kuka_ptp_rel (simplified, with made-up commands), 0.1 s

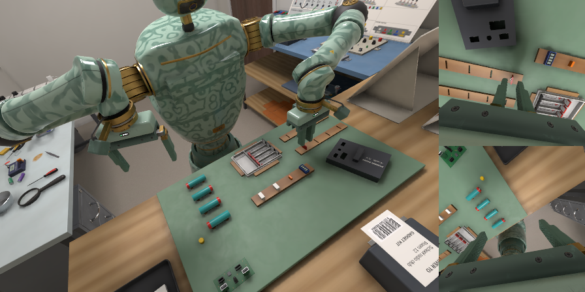R joints 133 65 -94 123 -113 127 -143, 411 -284 199, -1 0 -100, -38 -93 0, 110. L joints 113 37 -100 109 126 -99 102, 493 142 61, 0 -1 -100, -1 -100 1, 20. Torso joints 209. Base. Camera 822 -239 533, -69 23 -68, 48 86 -20

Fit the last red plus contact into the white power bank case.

L: PTP_REL {A1 -0.06, A2 0.05, A3 -0.02, A4 0.06, A5 -0.10, A6 0.05, A7 -0.01}
